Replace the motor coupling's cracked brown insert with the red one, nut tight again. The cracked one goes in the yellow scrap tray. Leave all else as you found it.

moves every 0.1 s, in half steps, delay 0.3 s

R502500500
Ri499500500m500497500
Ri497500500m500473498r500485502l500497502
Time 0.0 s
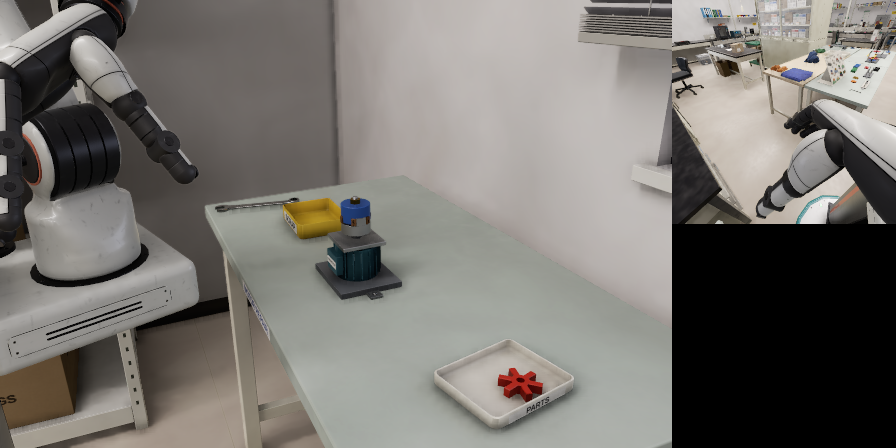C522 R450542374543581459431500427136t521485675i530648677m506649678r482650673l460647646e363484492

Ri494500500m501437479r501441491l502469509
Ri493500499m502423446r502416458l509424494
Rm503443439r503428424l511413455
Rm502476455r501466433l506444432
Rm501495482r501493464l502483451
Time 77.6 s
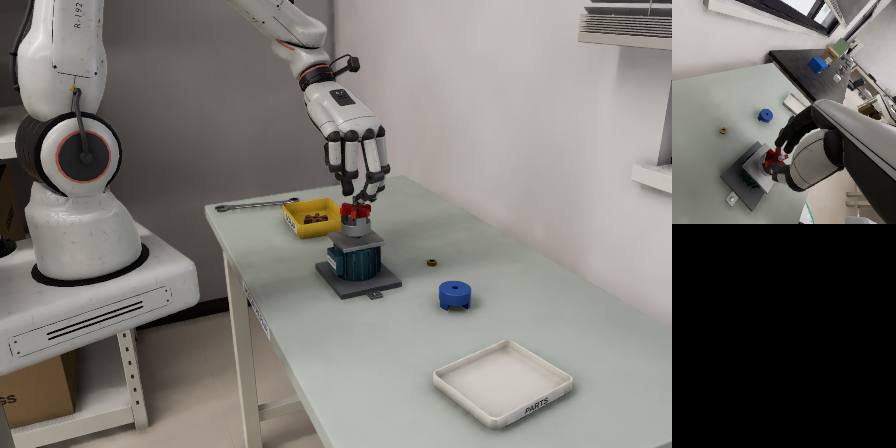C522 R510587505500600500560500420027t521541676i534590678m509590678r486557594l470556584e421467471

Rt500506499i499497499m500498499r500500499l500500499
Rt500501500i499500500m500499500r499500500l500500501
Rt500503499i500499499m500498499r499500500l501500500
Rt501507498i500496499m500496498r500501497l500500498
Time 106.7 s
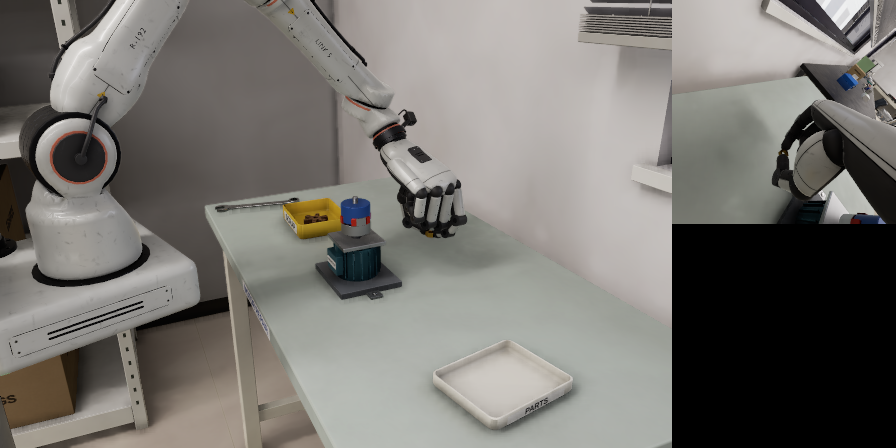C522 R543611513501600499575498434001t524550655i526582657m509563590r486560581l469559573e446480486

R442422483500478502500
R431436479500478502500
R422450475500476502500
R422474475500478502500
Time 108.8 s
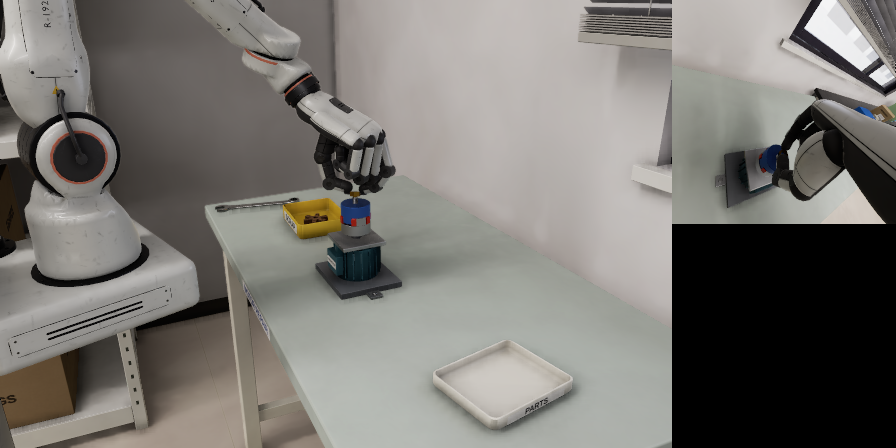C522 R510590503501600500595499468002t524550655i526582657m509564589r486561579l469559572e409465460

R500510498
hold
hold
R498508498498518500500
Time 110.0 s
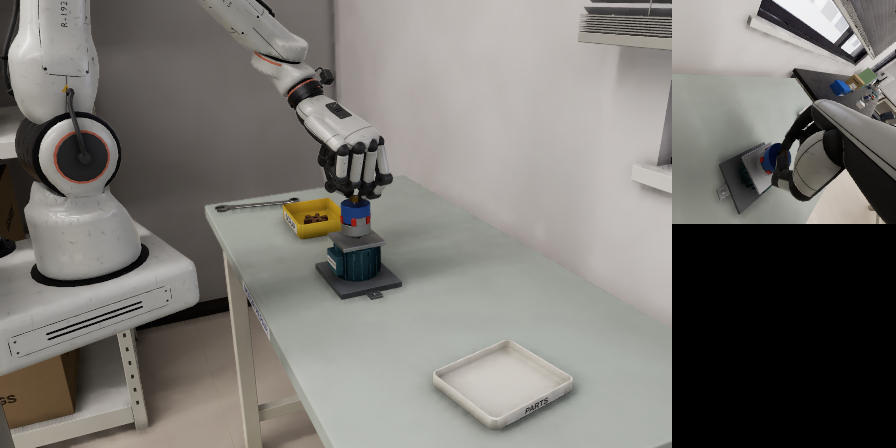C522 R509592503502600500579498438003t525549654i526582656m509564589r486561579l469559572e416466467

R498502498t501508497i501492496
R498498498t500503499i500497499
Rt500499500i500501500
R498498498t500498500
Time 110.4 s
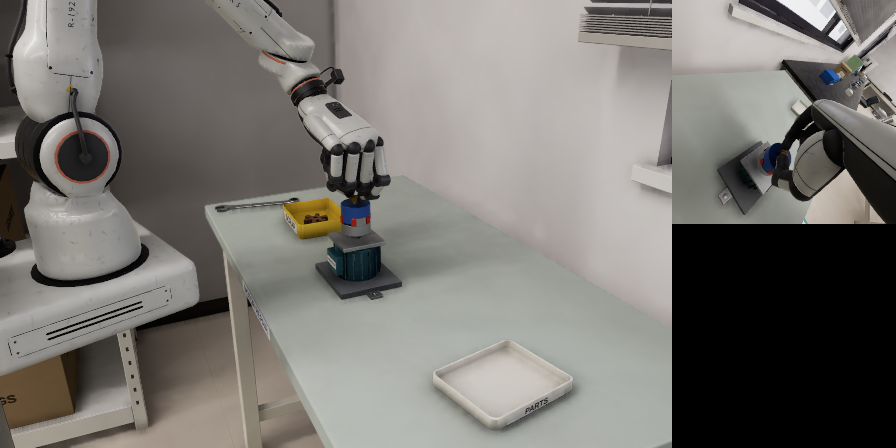C522 R509592503501600499572498431003t525549654i526582656m509564589r486561579l469559572e419467469

Rt500497500i500502500
Rt500497500i500503500
R500490498t500494500i499507500m500499503r500499502l500499502
R500482500t499489502i498512500m500499508l500500504
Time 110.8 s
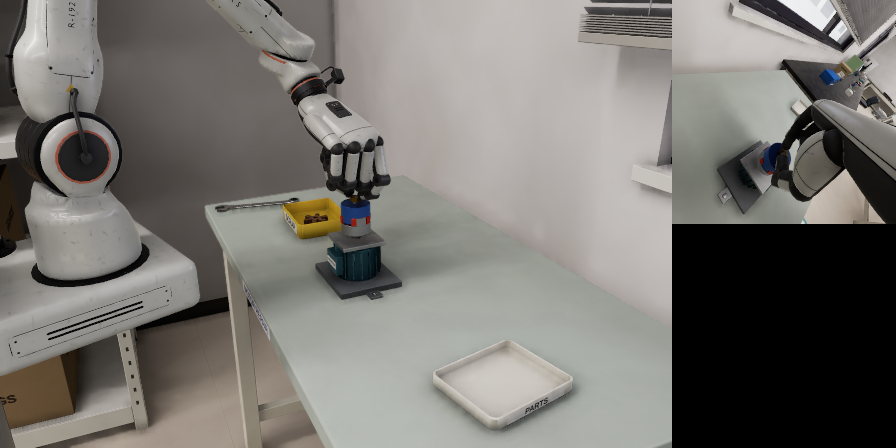C522 R509592503501600499572499431005t525548654i526583656m509564589r486561579l469559572e418467469

R498480502497498496500t498485503i498516501m500499508r500497508l500498504
R495484503495494493500t494484512i496517511m500500509r500498505l501497508
R487494507487488486500t496485517i497517520m500499508r500496506l501498505
R482504512482480481500t502489517i499509517m500499507r500499507l500500504
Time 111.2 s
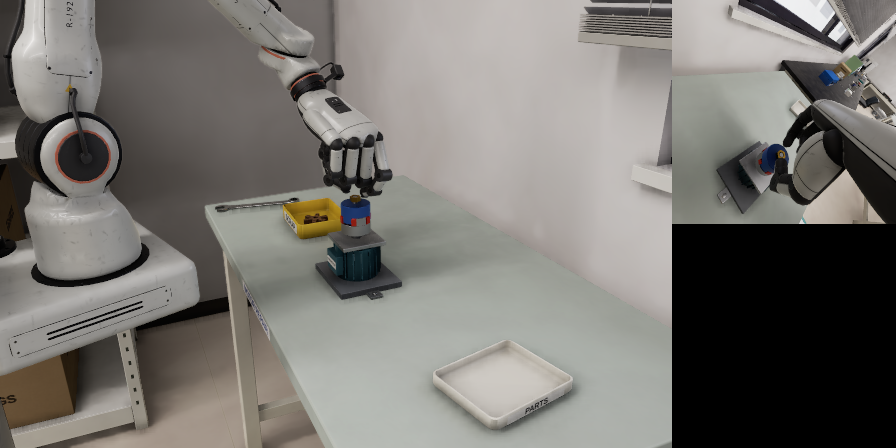C522 R509589503502600498573497432021t524537656i524595657m509563596r486560583l469559576e417466468

R478512514481478477500t503493510l501500502
R480516512483480477500t501497504i500502503m500500502r500501505l501500502
R482516512487480476500t500499501l501500502
R484516511490482480500t501499501l500499502
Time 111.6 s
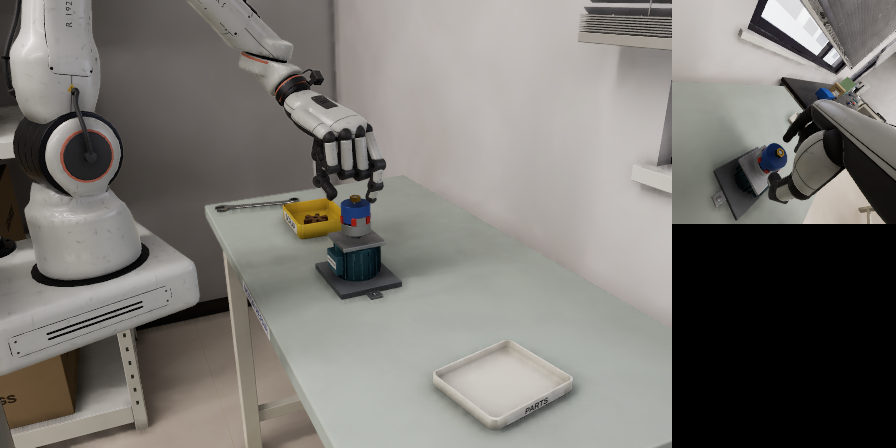C522 R507589504514598489579483441044t522521674i522612676m509562604r486556590l469557581e415466468

R487516507493488487500t500499500
R494516501497496495500t498499500
Rt498500500
R500502498500500500500
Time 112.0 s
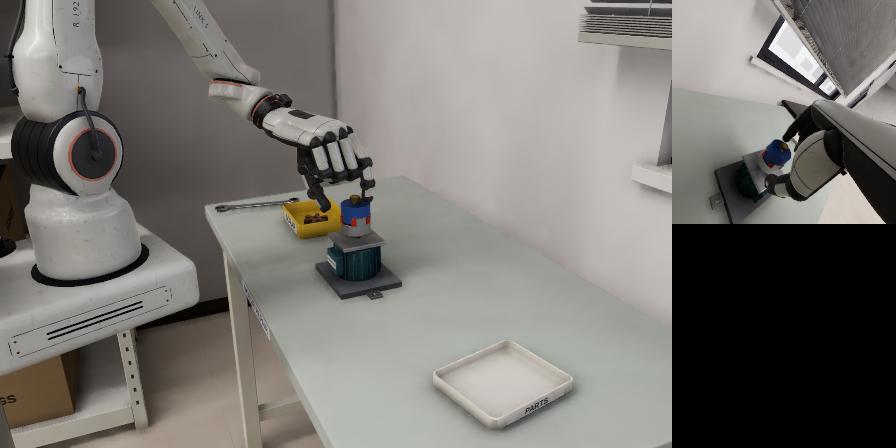C522 R504592507531593483581464454048t523519677i521614678m509562605r486557594l469556584e416467472

R500500498
hold
hold
hold
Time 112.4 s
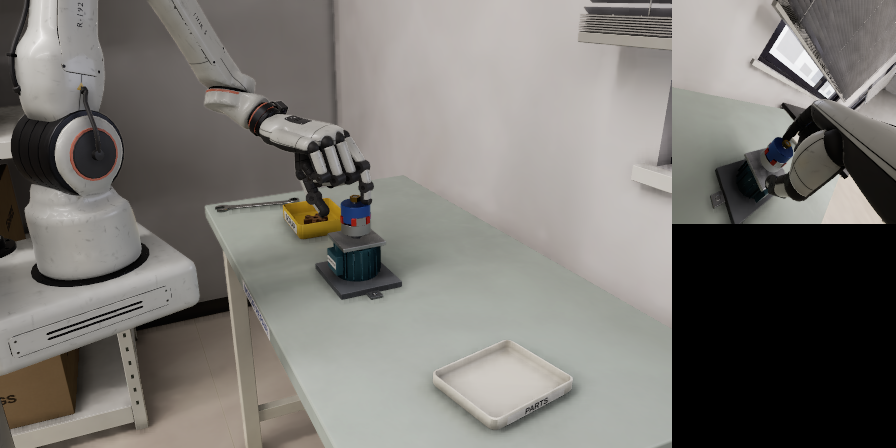C522 R504593507533593482581462455048t521519677i521614678m509562605r486557594l469555584e417467474

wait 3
R488498500
R478496500
R477496496i501499500
R480498494
R482496500i501493499
R481496506i500491499
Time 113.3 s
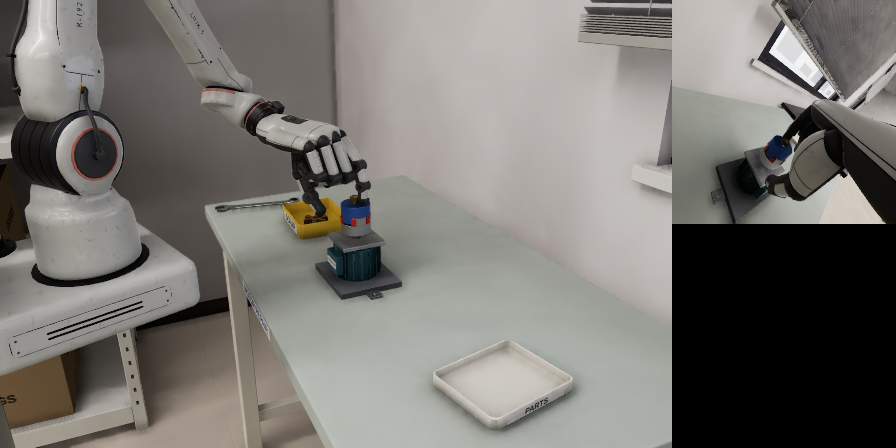C522 R501593507533593482581462455050t521519677i521618678m509562605r486557594l469555584e416467474

R484496513i501489499
R490496520i502487500
R497496525i503488500
R503498528
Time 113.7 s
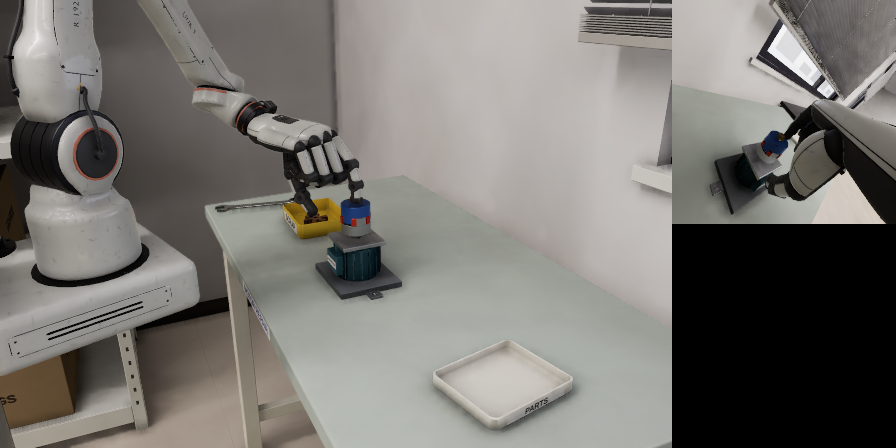C522 R497593506533593482581463455052t521519677i520621678m509562605r486557594l469555584e414466472

R512500530i504494501
R517502525i503500501
R519500513i500505501
R522500506i499506500
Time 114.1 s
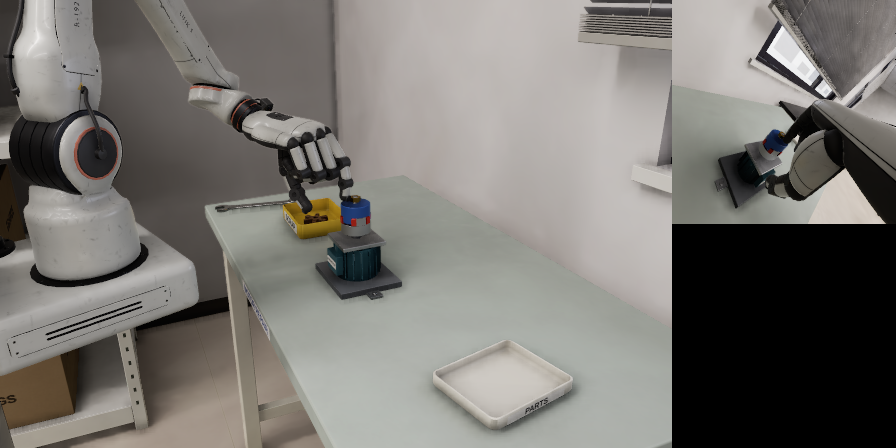C522 R495592510533593481580462454045t521519677i520608677m509562605r486557594l469555584e414467474

R521500494i498505500
R517502482i499503500
R510500478
R502502477
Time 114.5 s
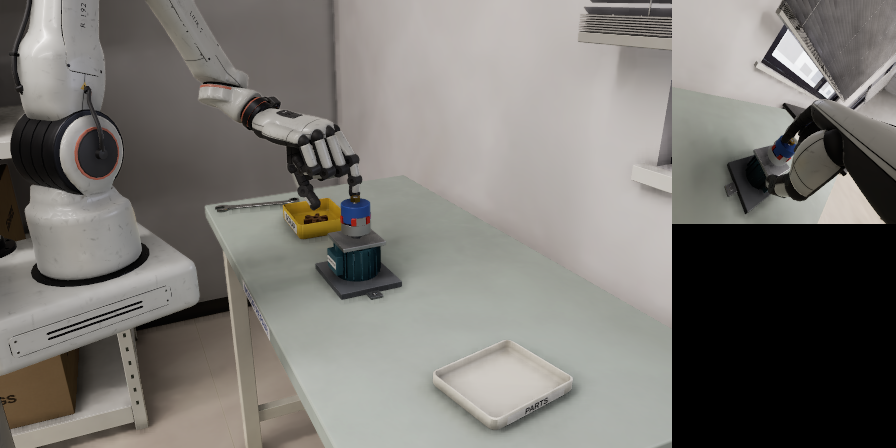C522 R500592514533593482581463455046t521519677i522611678m509562605r486557594l469555584e416468477

R496502480
R493502483
R489500484
R486500482i498497500
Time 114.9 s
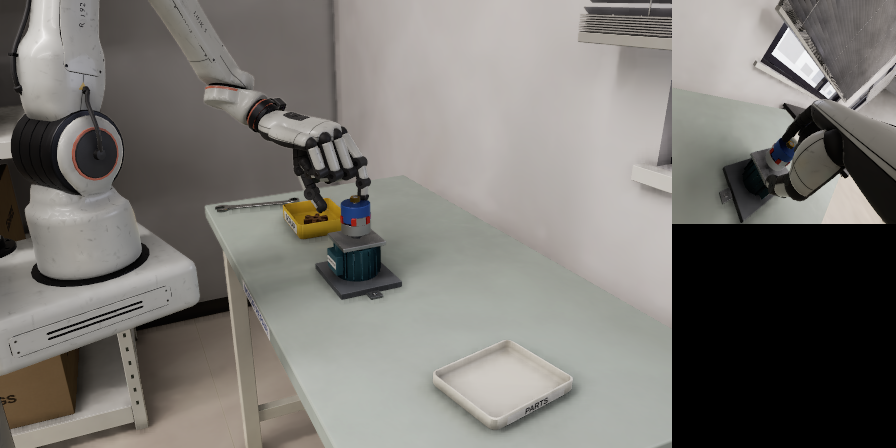C522 R502593511533593482582463456048t521519677i522614678m509562605r486557594l469555584e417467476

R485498487i498494499
R482498491i498492499
R479498498i500491499
R481496506i501490500
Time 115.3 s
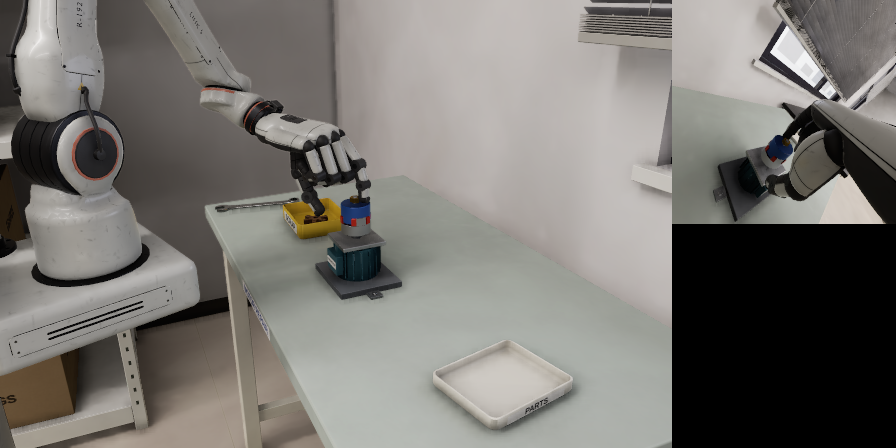C522 R501593507533593482582463456051t521519677i522620678m509562605r486557594l469555584e415467474

R485496515i502490500
R490496520i503490500
R497496525
R503496526
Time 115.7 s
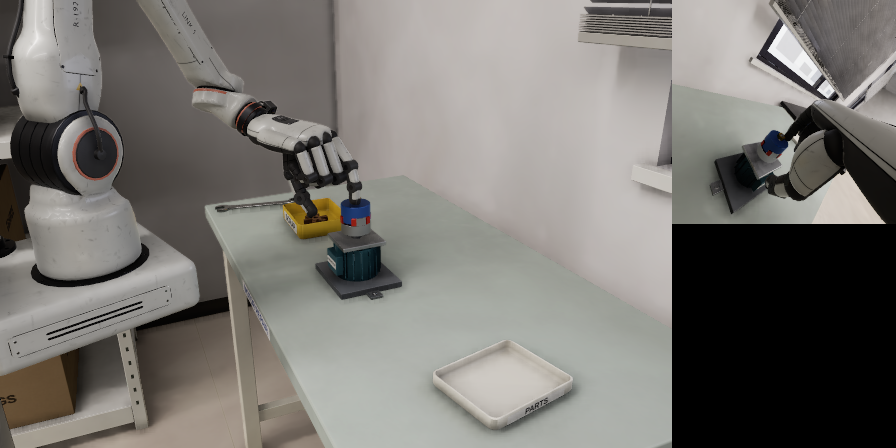C522 R497593506533593482581463455049t521519677i519617678m509562605r486557594l469555584e414467472

R510498531i504499501
R515500526i502503501
R519500515i500505501
R522500506i499505500
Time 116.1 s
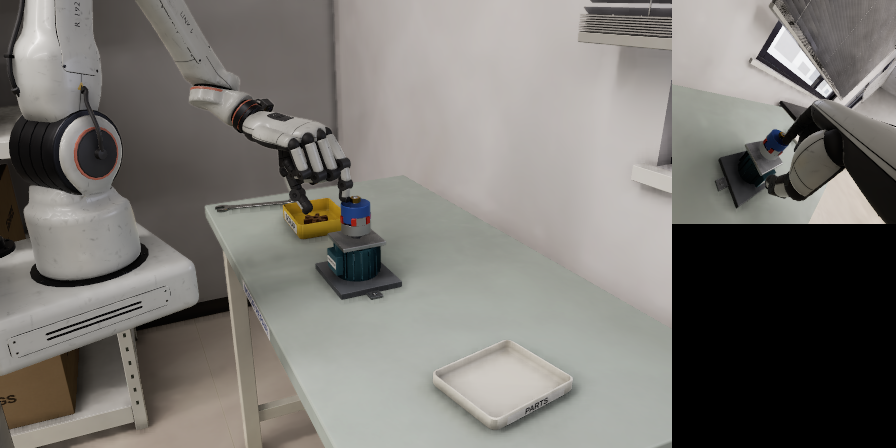C522 R496592510533593482580462454044t521519677i521607677m509562605r486557594l469555584e414467474

R521502494
R517500482
R508500478
R500502478
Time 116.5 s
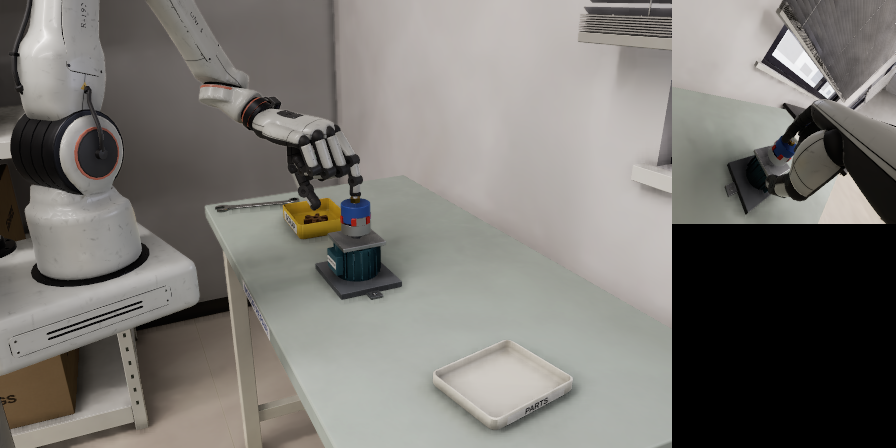C522 R500592514533593482581463455047t521519677i522612678m509562605r486557594l469555584e417468477

R496502480
R492502481i498500500
R490502482
R486500482
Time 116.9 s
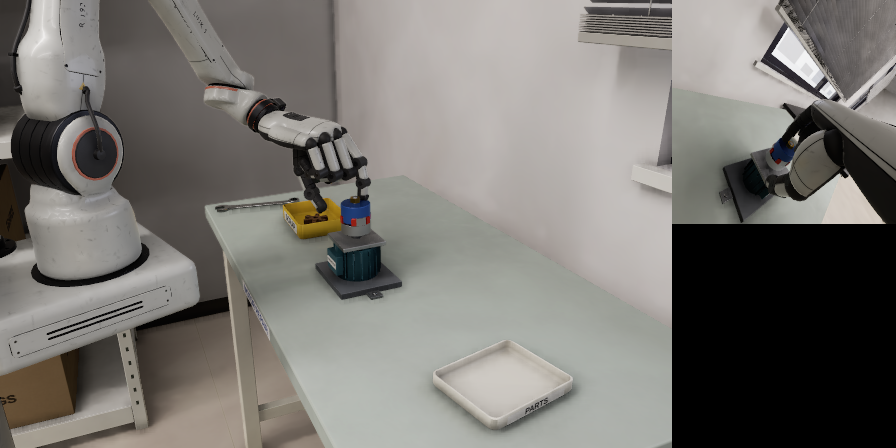C522 R502593511533593482581463456048t521519677i523614678m509562605r486557594l469555584e417467476

R485498487i499494500
R482498491
R480498500i500492499
R481498506i500491499
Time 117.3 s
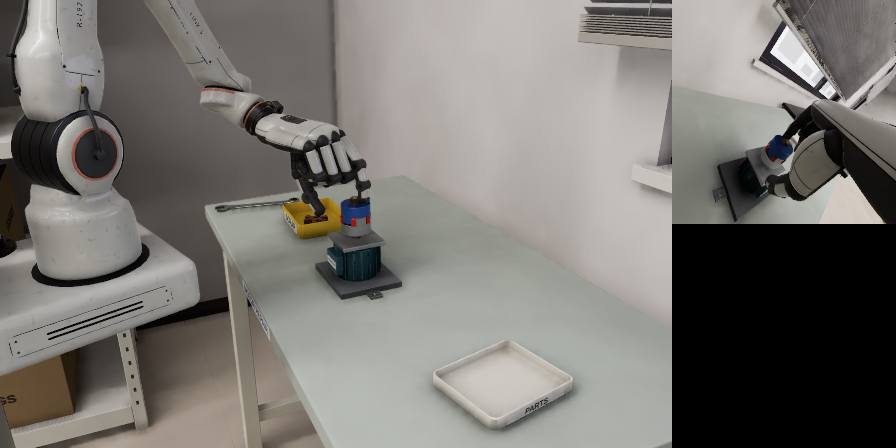C522 R501593507533593482581463456050t521519677i521619678m509562605r486557594l469555584e416467474

R484496513i501489499
R490496520i502490500
R494498524i503491500
R503500526i504493500
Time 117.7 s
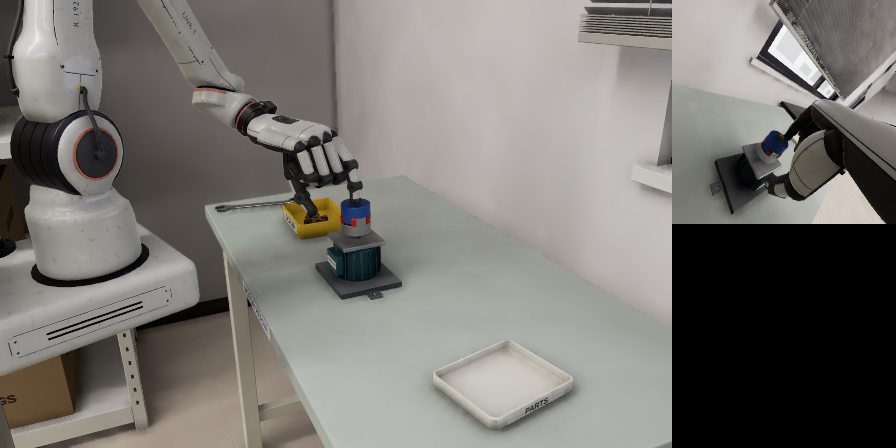C522 R498593506533593482581462455050t521519677i519618678m509562605r486557594l469555584e414467472

R510500531
R516500531i504498501
R520502517i500504501
R524500506i499506501
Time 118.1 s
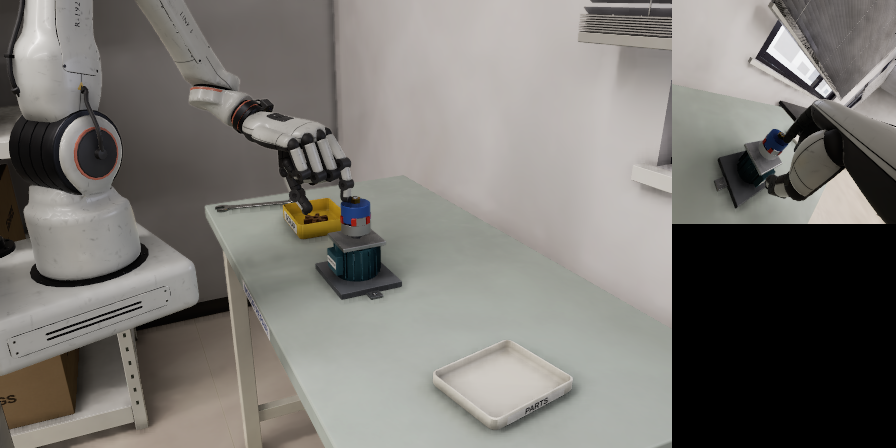C522 R495592509533592481580462454046t521519677i519610677m509562605r486557594l469555584e414467474

R521500492
R515500483i499503500
R508500480
R502502477
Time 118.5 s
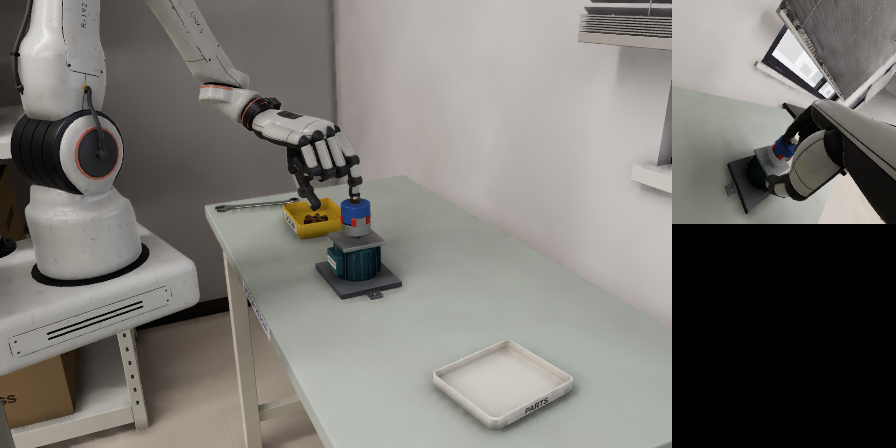C522 R500593514533593482581463455046t521519677i522611678m509562605r486557594l469555584e417468478

R496502478
R493502483
R494500489
R495500493
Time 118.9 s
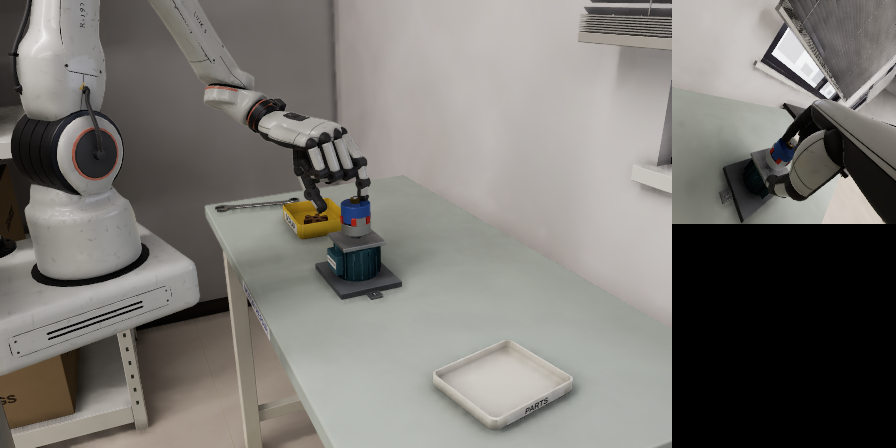C522 R502593511533593482581463456048t521519677i522614678m509562605r486557594l469555584e417467476

Ri499495499
Ri499494499
Ri499493499
hold
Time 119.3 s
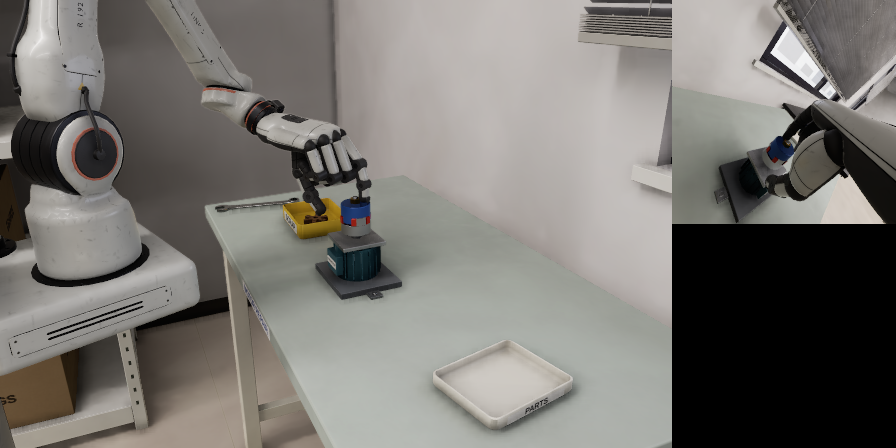C522 R502593508533593482582463456050t521519677i522618678m509562605r486557594l469555584e416467474

Ri499492500
Ri499491500
hold
Ri499490500
Ri500490500
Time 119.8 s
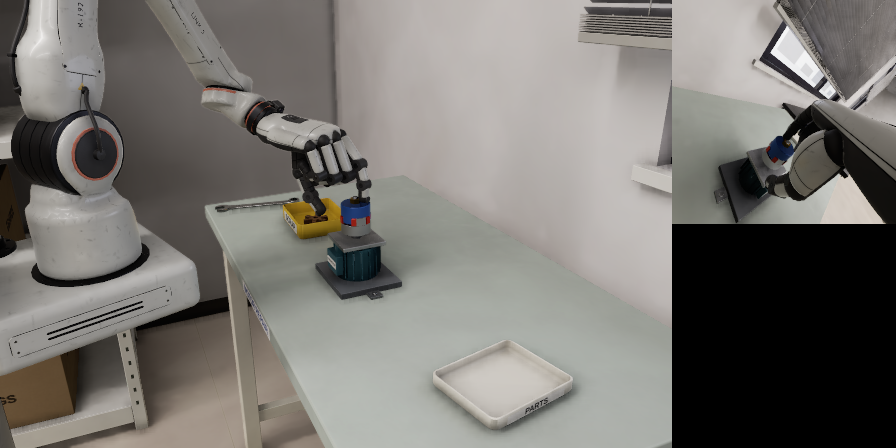C522 R502593508533593482582463456050t521519677i521618678m509562605r486557594l469555584e416467474

Ri500489500
Ri500489499
R493500495i500488499
R488502490
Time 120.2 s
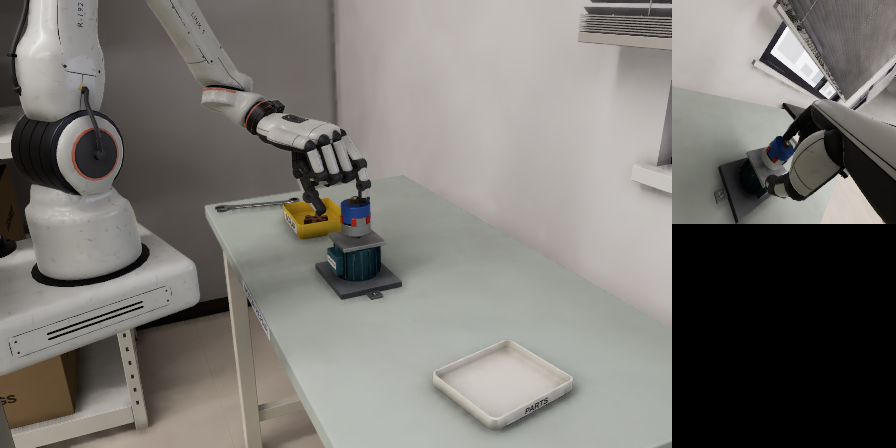C522 R502593508533593482581463456050t521519677i521617678m509562605r486557594l469555584e416467474

R483502487i500487499
R480500490
R479498498i501486499
R479498506i502486499
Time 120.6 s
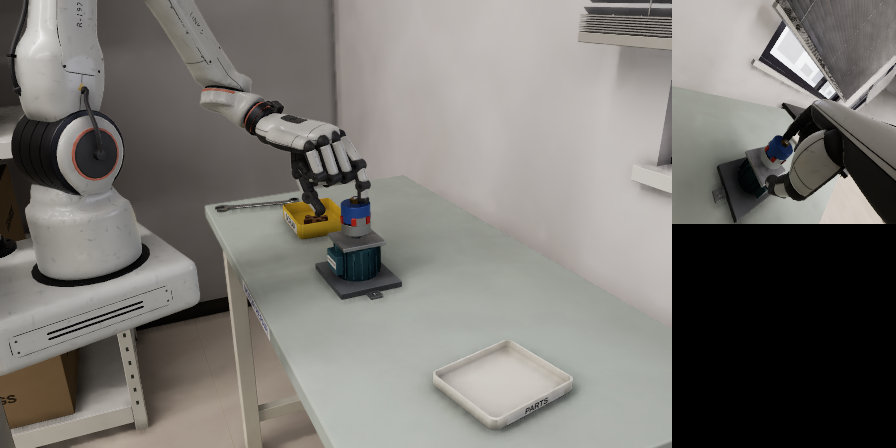C522 R501593507533593482581462456050t521519677i520617678m509562605r486557594l469555584e415467473

R483496516i503488499
R488496521
R496498521i503496500
R502500520i502501501
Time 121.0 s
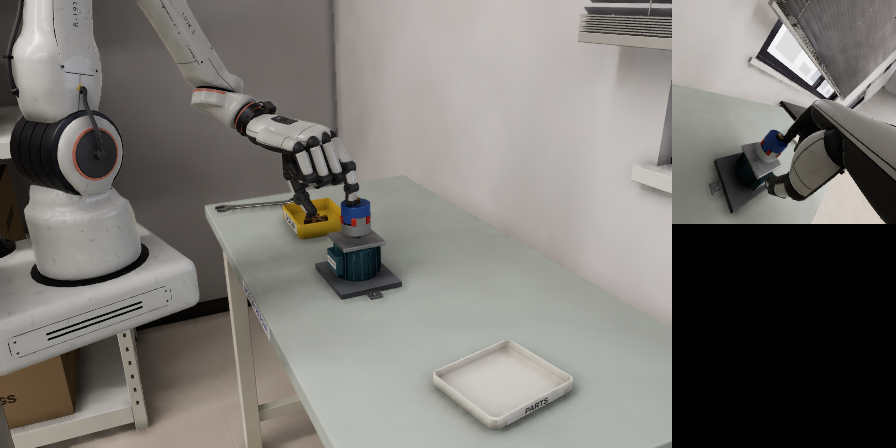C522 R497593506533593482581462455046t521519677i519609677m509562605r486557594l469555584e414467472

R504500522i501503501
R508500521i500504501
R515500515i500505500
R522500508i499506500
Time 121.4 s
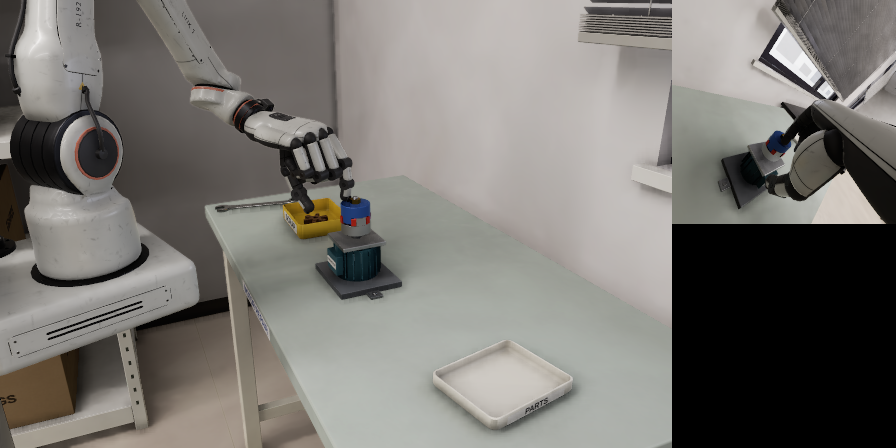C522 R496592511533593482581462455044t521519677i523605678m509562605r486557594l469555584e414467474

R524500497i499505500
R520502486
R510502480
R502500477i500501500
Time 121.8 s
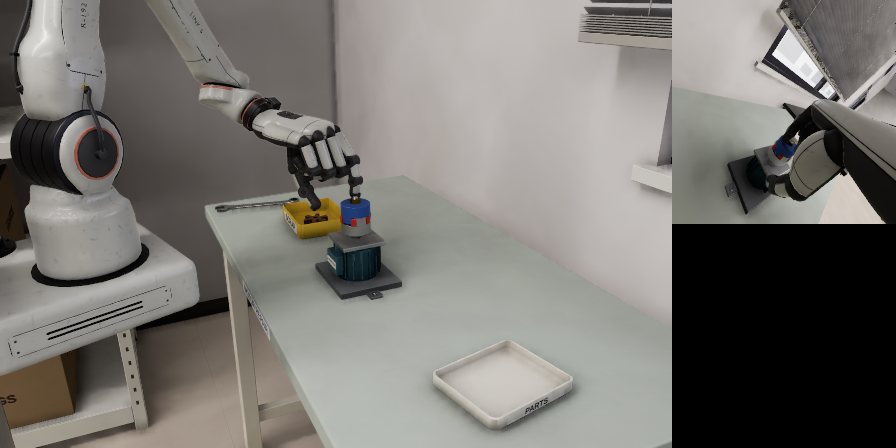C522 R500593514533593482581463455046t521519677i522612678m509562605r486557594l469555584e416468477

R498500478
R495502483i499500500
R491502484
R489502484i498497500
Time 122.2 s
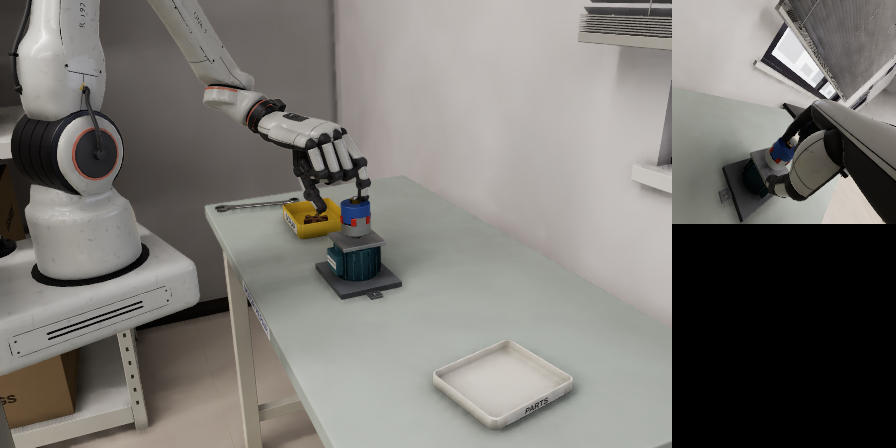C522 R502593510533593482581463456048t521519677i522615678m509562605r486557594l469555584e417467476

R485500485
R481500487i498493500
R478500494i499491499
R480498502i501491499
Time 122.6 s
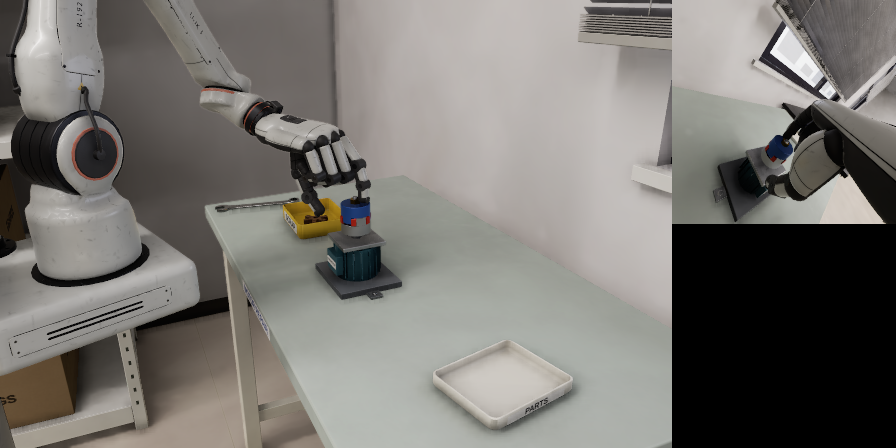C522 R501593508533593482581462456051t521519677i522620678m509562605r486557594l469555584e416467474

R480496510i502490499
R479496516
R485498525i502494500
R496500529i501499501
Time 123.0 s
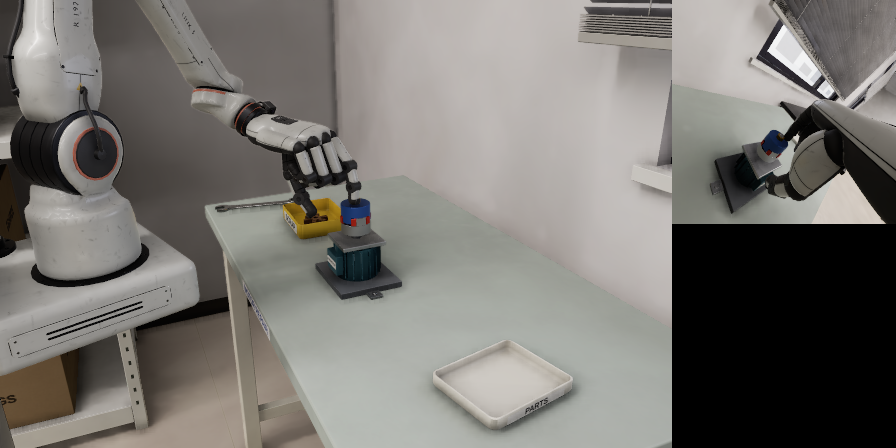C522 R496593507533593482581462455048t521519677i520614677m509562605r486557594l469555584e414466472

R507498527i500504501
R517498523i500505501
R524500516i500504500
R527500505
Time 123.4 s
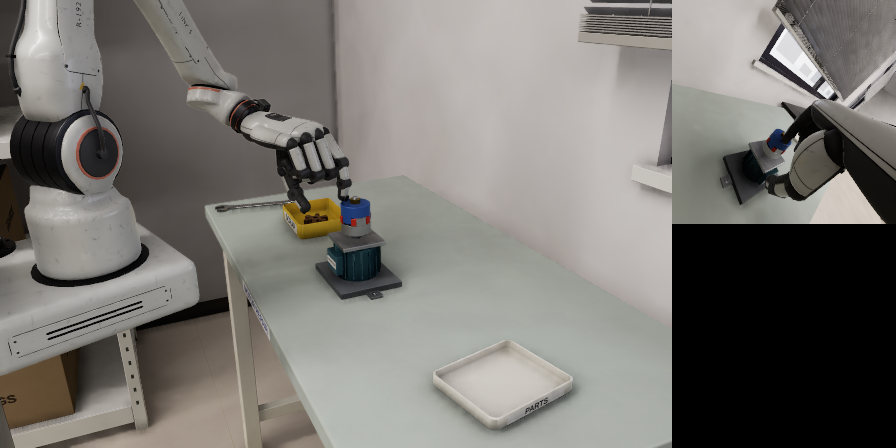C522 R495593512533593482581462455045t521519677i521609678m509562605r486557594l469555584e414467474

R527500493
R521500482
R511500475
R504502477
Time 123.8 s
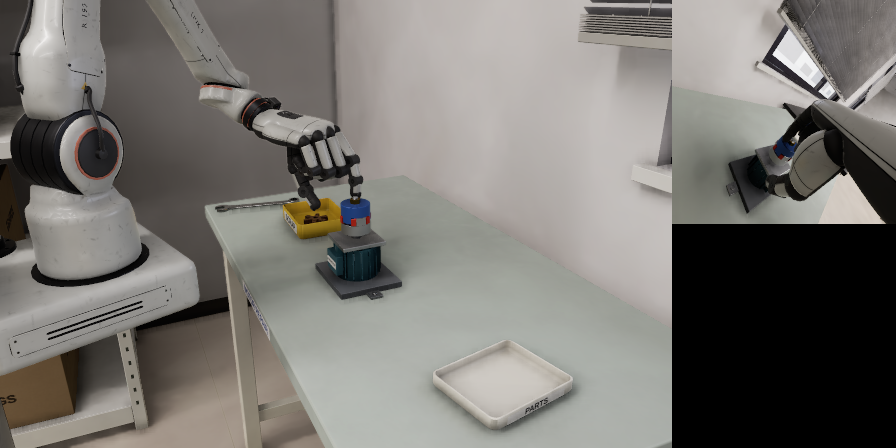C522 R500593515532593482581463455048t521519677i521614678m509562605r486557594l469555584e416468478

R498502478
R494502481
R493502483
Ri498500500
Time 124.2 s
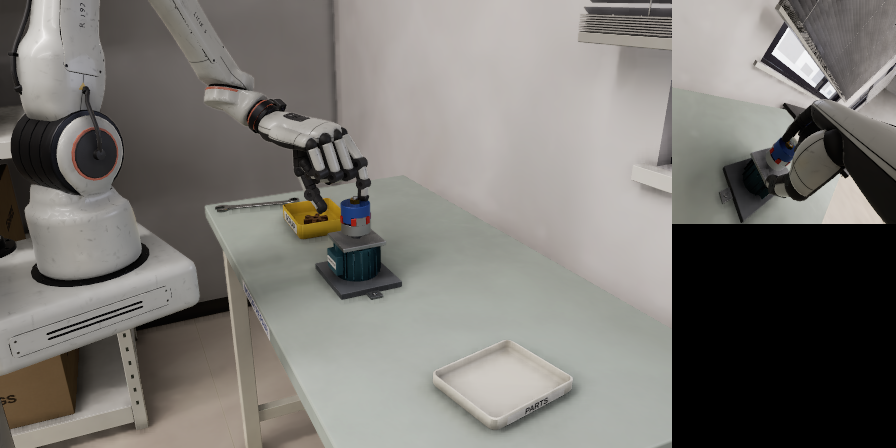C522 R502593511533593482582463456047t521519677i522613678m509562605r486557594l469555584e417468476

Ri497498500
hold
Ri499494500
hold
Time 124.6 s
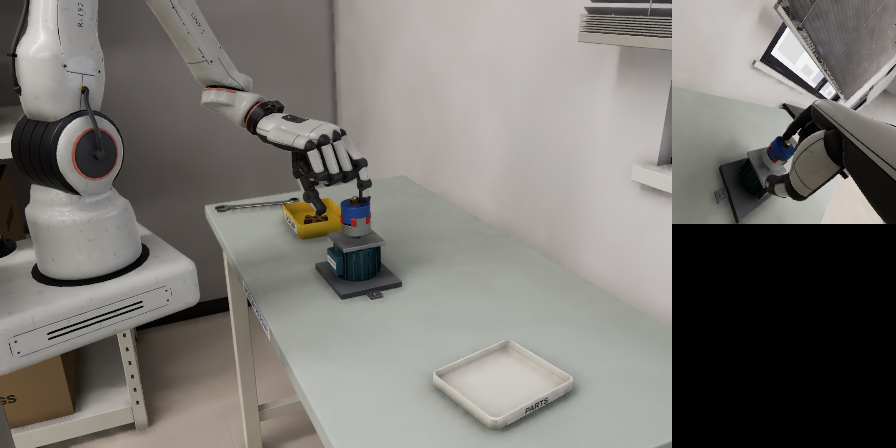C522 R502593508533593482582462456050t521519677i522618678m509562605r486557594l469555584e416467475

Ri500493500
Ri500492500
hold
Ri501491499
Ri501491499
Rt500501500i501495500
R498496498503496505500t501504496i501499500
R503490493507492515500t501509488i501500500
R508486488510490520500t502511479
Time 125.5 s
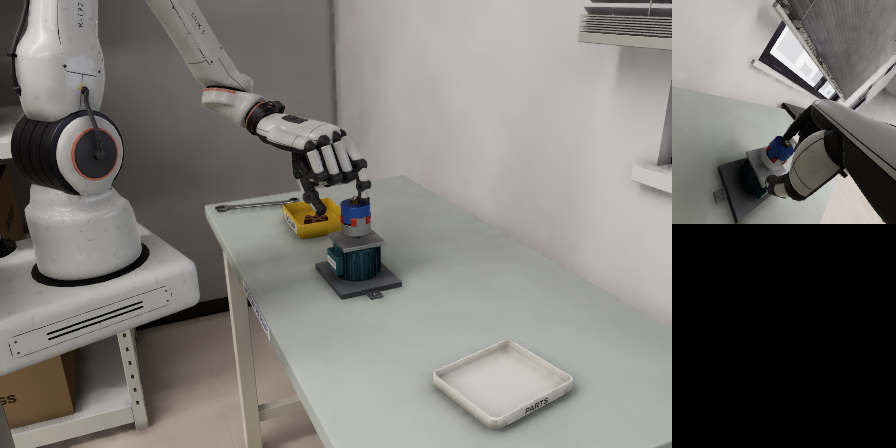C522 R502593508533593482581462455049t521519677i521617678m509562605r486557594l469555584e416467475

R510482488513490524500t500506485
R510480490511488526500i500501500
R512480489511486526500t501505496
R512482489511488522500t502511497
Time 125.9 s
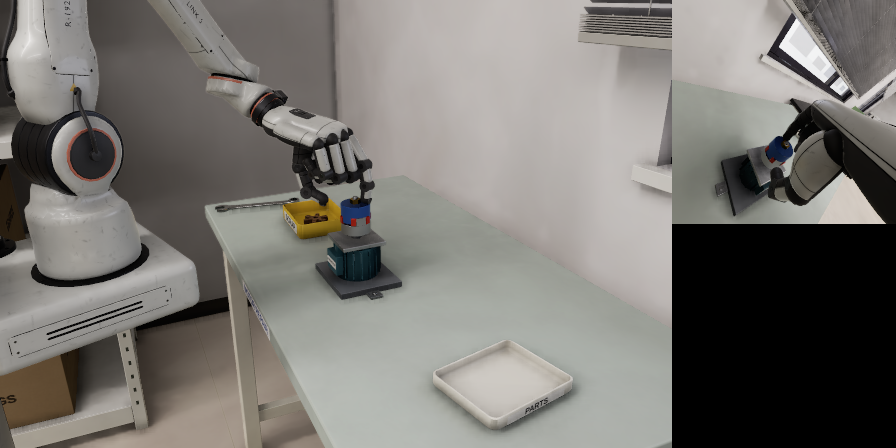C522 R503592507523597489587474459038t523531661i522617678m509562605r486557594l469555584e413466467

R510484490510490518500t501508497i500495500l501500500
R507490495507494513500t500499501i500499500
R504494497t500496500i500494497
Rt500502500i500491487
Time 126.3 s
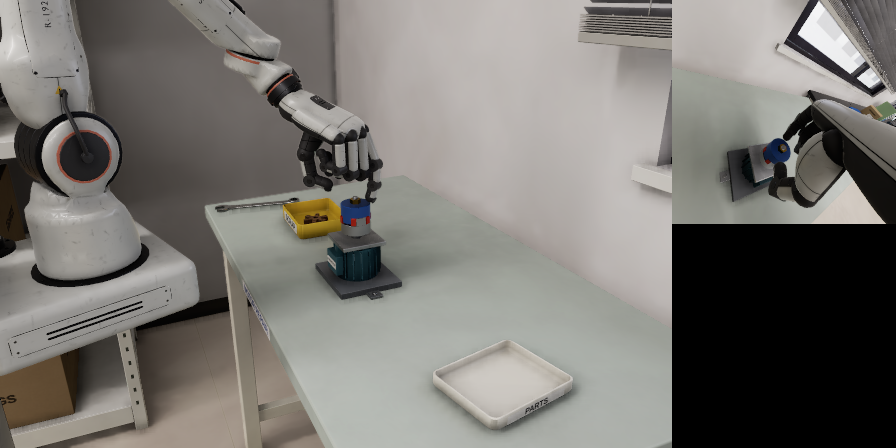C522 R504588505505600498594494466031t524538655i522618678m509562605r486557594l469555584e407465459

Ri501486479
Ri502489483
Ri502490491
Rt499496502i501495499
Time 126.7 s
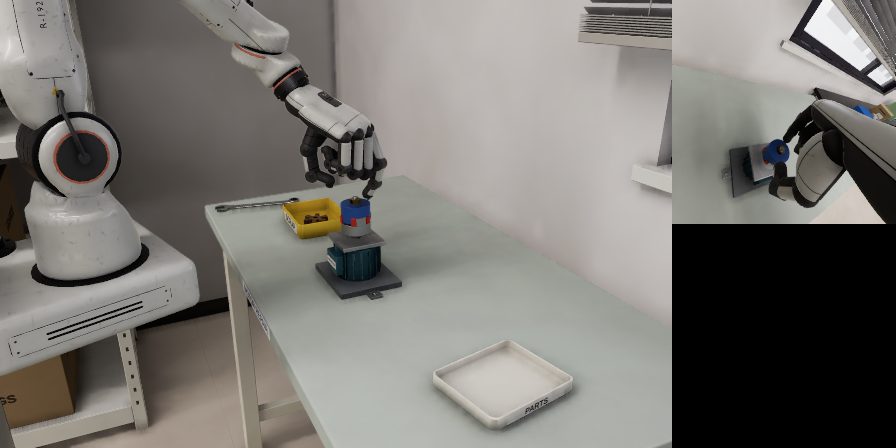C522 R505587505502600500595499468023t524539655i522604665m509562605r486557594l470555584e405465458

R505502497500504500500t499495500i500497498m500500499r500500498l500500499
R515504491500508500500t499491501i500499500m500500501r499500500l500500501
R520506488500512500500t501499499i501496500l500500501
R518508488500516500500t501506499r500500501
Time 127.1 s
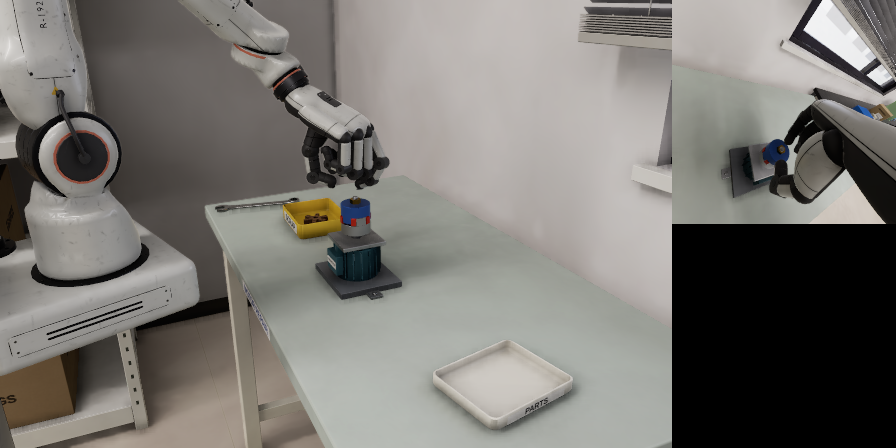C522 R505587505502600500594498467019t524538656i524596657m509562605r486557594l470555584e405465458

R513514493498516500500t501508498i500497499m500500499r500500499l500500499
R507516496498514498500t500502500i500499500m499500500r501500500l501500500
R504518497500512498500t500498500
R500518498500510500500t500502499i501496499m500500498r500500498l501500499
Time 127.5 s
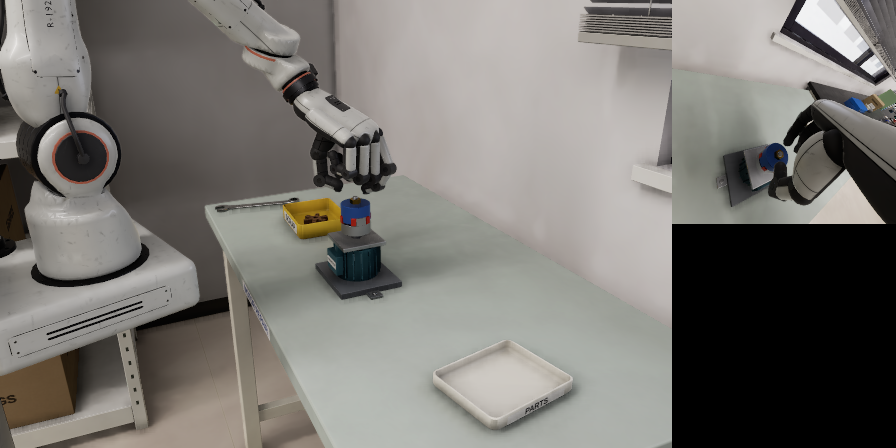C522 R509589503501600500591499458018t524538655i525592657m509562606r486557594l470555585e409465461

R498512498500508500500t500501500i500499500m500500501r499500500l500500501
Rt500502500i500499500m500500501l499500500
Rt500501501i499502501r500500501l500500501
hold
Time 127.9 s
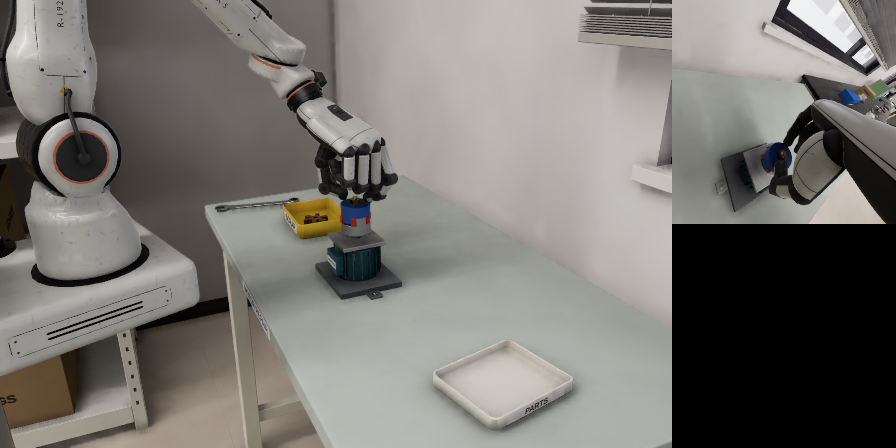C522 R509593503501600499587499450015t524540654i525590656m509562604r486557593l470555584e414466464

Ri500498500
Rt500505500i500495500
R500500498500504500500t500505500
Ri500495500
R500500500t500503500i501494500
hold
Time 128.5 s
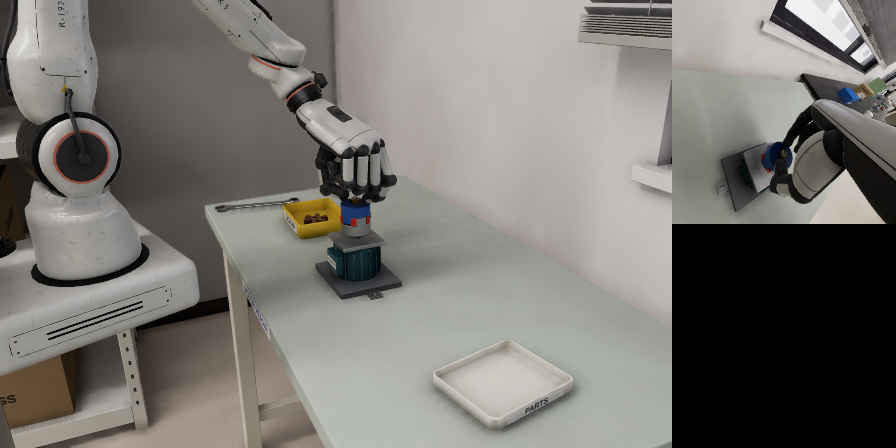C522 R509593503501600499586498449013t524542655i525590657m509562606r486557594l470555585e415466465

Rt500503500i501494500
Rt500503500i500494500
Rt500504499i500500499
Rt500502498i500497498m500500499
